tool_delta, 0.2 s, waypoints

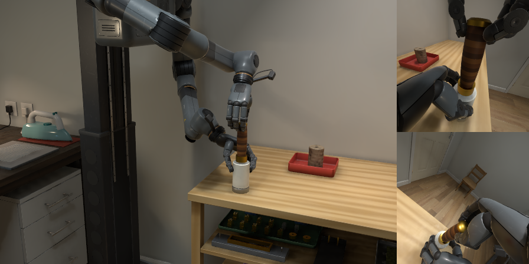R 144 371 1376, 1 100 0, -34 0 -94, 23, tips 17 26 123, 25 67 125, 6 65 125, -14 60 121. L 143 518 1380, 10 74 -66, -99 0 -15, 48, tips 17 -15 123, 26 -79 125, 6 -81 125, -15 -73 121. Base. Camera 601, 0 28 96, 100 0 0

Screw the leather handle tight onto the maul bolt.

R500501501500500412510t500494500i501507500m500508500r499509500 L500500501499501499485t503469492i500517497m500512497r498501500 B500500500
